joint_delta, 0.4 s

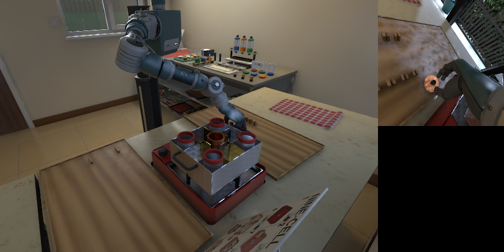R joints 74 53 -103 94 45 -39 55, 590 -208 816, -1 -1 -100, 98 18 -1, 25, tips 15 27 124, 24 67 126, 6 67 125, -10 40 66, -21 39 60. Torso joints 713. Base. Camera 831 -929 1277, -47 72 -50, 84 54 -2

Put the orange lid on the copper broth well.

R489490503487489506506501t500499500i500499499m500500500r500500499l500500500
